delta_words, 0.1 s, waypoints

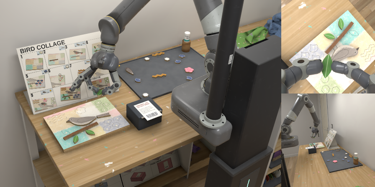R -143 957 1279, -18 91 -37, -97 -9 23, 13, tips 0 -21 158, 30 105 171, 0 15 160, -30 105 171. Base. Camera 1136, 2 60 80, 100 -3 0

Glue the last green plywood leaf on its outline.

R left 64 near 40 ccw 24 close 13t500501499i500500500m500496498r500500500 B500500500
